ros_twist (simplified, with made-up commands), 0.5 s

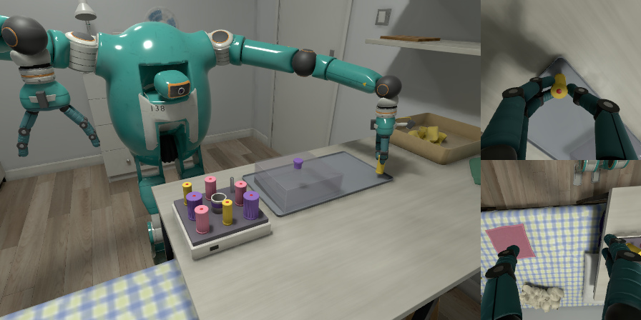R 377 -310 1034, 0 0 -100, 0 100 0, 126, tips 0 -75 146, 12 74 147, -12 74 147. L 542 604 881, 11 10 -99, 69 -72 0, 16, tips 0 16 145, 12 -17 147, -12 -16 147. Base. Camera 1099 -186 1310, -80 38 -46, 43 91 0

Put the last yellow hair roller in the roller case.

right_twist: {linear: {x: 0.000, y: 0.000, z: 0.000}, angular: {x: 0.00, y: 0.00, z: 0.00}}
right_gripper: {position: 0.126}
right_thumb: {thumb_x: 0.000, thumb_y: 0.000, thumb_z: 0.000}
right_index: {index_x: 0.000, index_y: 0.000, index_z: 0.000}
right_middle: {middle_x: 0.000, middle_y: 0.000, middle_z: 0.000}
left_twist: {linear: {x: -0.024, y: -0.190, z: 0.110}, angular: {x: 0.00, y: 0.00, z: 0.00}}
left_gripper: {position: 0.001}
left_thumb: {thumb_x: 0.000, thumb_y: 0.000, thumb_z: 0.000}
left_index: {index_x: 0.000, index_y: 0.000, index_z: 0.000}
left_middle: {middle_x: 0.000, middle_y: 0.002, middle_z: -0.001}
cmd_vel: {linear: {x: 0.000, y: 0.000}, angular: {z: 0.000}}
